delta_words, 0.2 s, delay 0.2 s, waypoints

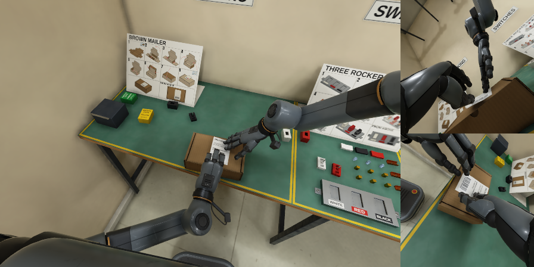R 201 605 379, 29 95 -13, -86 32 41, 48, tips 71 87 86, 33 144 96, 6 159 94, -22 147 93. L 62 582 338, 18 50 85, -21 86 -47, 19, tips 17 -29 124, 25 -65 125, 6 -65 124, -13 -40 66. Base. Head 10 52. Camera 1514, 0 79 62, 100 0 0

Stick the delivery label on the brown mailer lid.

R right 4 up 13 near 2 tipnear 2 cw 1 tipright 3 close 8t500501500i501502496m500483518r500500500 L left 76 up 32 away 25 tipnear 1 open 51t500527500i503473500m500472500r500500500 B500500500
